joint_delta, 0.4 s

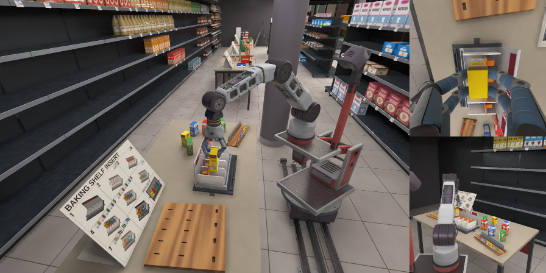R joints -4 43 64 0 73 45, 985 51 192, 0 -1 -100, 76 -65 1, 29, tips 19 -22 146, 18 23 146, -18 23 146, -18 -22 146. Torso joints 368. Base. Camera 1408 766 747, -41 -77 -49, -87 48 -4

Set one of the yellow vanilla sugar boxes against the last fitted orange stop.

R499504495501498501485t500512496i500480493m500481493r500519493 B500500500
